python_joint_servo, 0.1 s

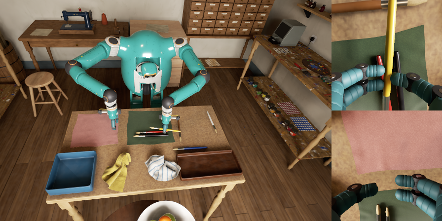R joints 79 60 -74 95 88 -82 -128, 485 -224 85, 0 0 -100, -100 0 0, 24, tips 0 -21 130, 12 20 131, -12 20 131. L joints 81 37 -76 80 -97 81 47, 503 86 41, 0 -1 -100, 98 -22 0, 8, tips 0 14 129, 12 -11 130, -12 -11 130. Torso joints 486. Base. Camera 1316 -81 1000, -71 14 -69, 13 99 7
right.servo_j([1.382, 1.040, -1.285, 1.652, 1.538, -1.424, -2.238])
right.gripper.move(0.024)
right.move_thumb(0.000, -0.021, 0.130)
right.move_index(0.012, 0.020, 0.131)
right.move_middle(-0.012, 0.020, 0.131)
left.servo_j([1.420, 0.646, -1.323, 1.404, -1.688, 1.408, 0.823])
left.gripper.move(0.008)
left.move_thumb(0.000, 0.014, 0.129)
left.move_index(0.012, -0.011, 0.130)
left.move_middle(-0.012, -0.011, 0.130)
torso.move(0.486)
base.move(0.000, 0.000, 0.000)

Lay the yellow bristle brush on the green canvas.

right.move_index(0.012, 0.019, 0.131)
right.move_middle(-0.012, 0.019, 0.131)
left.servo_j([1.438, 0.563, -1.326, 1.355, -1.700, 1.413, 0.950])
left.gripper.move(0.000)
left.move_thumb(0.000, 0.011, 0.128)
left.move_index(0.012, -0.009, 0.129)
left.move_middle(-0.012, -0.009, 0.129)
